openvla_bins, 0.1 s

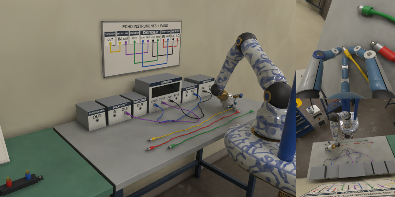R 552 48 1608, 62 39 68, -46 89 -9, 21, tips 0 -19 146, 16 7 147, -17 7 146. Base. Camera 1435, 2 -95 -33

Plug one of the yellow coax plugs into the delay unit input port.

128 129 129 128 128 128 26 128 129 128 127 128 128 129 128 128 128 128 128
